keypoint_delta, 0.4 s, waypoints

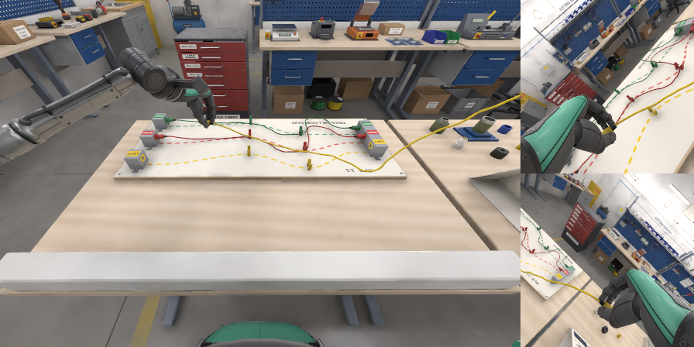R 604 31 321, -1 98 19, -22 -18 96, 8, tips 16 33 125, 23 54 125, 6 56 125, -10 42 56, -22 42 51. L -153 306 500, 6 99 14, -34 15 -93, 8, tips 15 -35 124, 23 -56 125, 5 -59 126, -10 -43 56, -22 -42 51. Base. Head 0 42. Camera 471, 0 73 69, 100 0 0

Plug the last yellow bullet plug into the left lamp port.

R511494483501499508504502494t502526490i498491496m500488494r499499501l501500500 L493496565503499513498501498t503475490i498511495m500512495r500500500l501500500 B500500500
